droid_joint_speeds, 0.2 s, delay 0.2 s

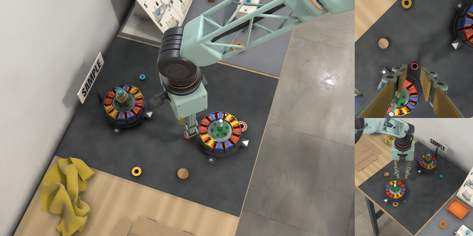R joints -12 53 81 0 47 -30, 920 183 93, -2 0 -100, 66 -75 -1, 35. Torso joints 165. Camera 731 649 1131, 19 -41 -89, -94 -33 -5

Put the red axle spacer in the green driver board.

[0.00, 0.04, -0.01, 0.00, -0.03, 0.00, 0.80, 0.000]
